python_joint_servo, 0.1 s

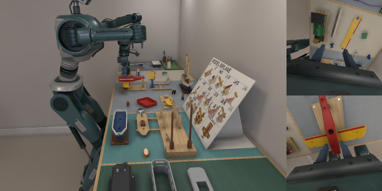R joints 92 1 -104 110 86 -76 110, 284 67 103, 0 1 -100, -1 -100 -1, 39. L joints 84 76 -71 116 94 -102 129, 380 352 235, 0 0 -100, 100 -2 0, 58. Torso joints 385. Base. Camera 309 -1436 500, 6 94 -34, 100 -7 -2
right.servo_j([1.599, 0.022, -1.817, 1.922, 1.510, -1.325, 1.918])
right.gripper.move(0.039)
left.servo_j([1.464, 1.329, -1.237, 2.028, 1.645, -1.788, 2.257])
left.gripper.move(0.058)
torso.move(0.385)
base.move(0.000, 0.000, 0.000)

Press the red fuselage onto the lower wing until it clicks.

right.gripper.move(0.010)
